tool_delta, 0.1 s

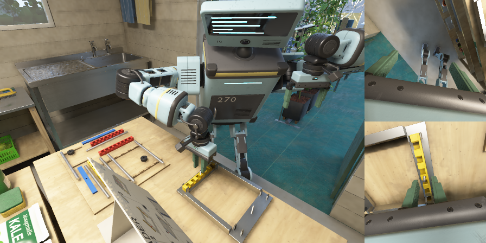R 55 523 538, 1 100 0, -72 1 69, 27. L 444 322 650, 0 100 0, -100 0 0, 110. Base. Camera 597, -1 51 86, 100 2 0

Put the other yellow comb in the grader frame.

R517520470500500486505 L500500500 B500500500
